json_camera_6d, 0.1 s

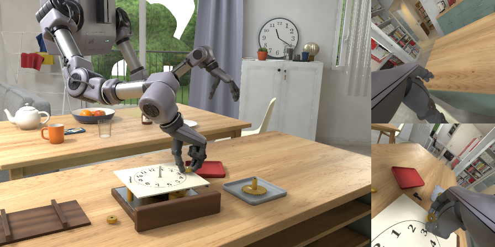R 6 122 1036, -2 97 22, 86 -10 50, 17, tips 15 30 124, 22 63 125, 5 61 125, -12 42 56, -28 40 51. L 172 -118 1698, -2 97 23, -95 -9 29, 96, tips 15 12 123, 26 -105 124, 5 -106 125, -16 -106 122, -40 -102 103. Base. Camera 1301, 2 -97 -23
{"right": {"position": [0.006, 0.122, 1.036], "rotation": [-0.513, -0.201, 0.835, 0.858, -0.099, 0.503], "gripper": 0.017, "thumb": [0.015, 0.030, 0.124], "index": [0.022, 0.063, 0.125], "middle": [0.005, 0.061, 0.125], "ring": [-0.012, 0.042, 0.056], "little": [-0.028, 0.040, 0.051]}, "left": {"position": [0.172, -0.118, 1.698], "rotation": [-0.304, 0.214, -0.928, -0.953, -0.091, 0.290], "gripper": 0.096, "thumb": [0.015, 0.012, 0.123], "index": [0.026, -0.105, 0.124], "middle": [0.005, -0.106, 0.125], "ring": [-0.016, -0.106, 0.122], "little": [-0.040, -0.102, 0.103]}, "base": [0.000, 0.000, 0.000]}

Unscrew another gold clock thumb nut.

{"right": {"position": [0.006, 0.121, 1.037], "rotation": [-0.553, -0.204, 0.808, 0.833, -0.108, 0.543], "gripper": 0.002, "thumb": [0.017, 0.051, 0.117], "index": [0.021, 0.051, 0.121], "middle": [0.005, 0.053, 0.121], "ring": [-0.012, 0.042, 0.056], "little": [-0.027, 0.040, 0.051]}, "left": {"position": [0.172, -0.118, 1.699], "rotation": [-0.304, 0.214, -0.928, -0.952, -0.092, 0.290], "gripper": 0.096, "thumb": [0.015, 0.012, 0.123], "index": [0.026, -0.105, 0.124], "middle": [0.005, -0.106, 0.125], "ring": [-0.016, -0.106, 0.122], "little": [-0.040, -0.102, 0.103]}, "base": [0.000, 0.000, 0.000]}
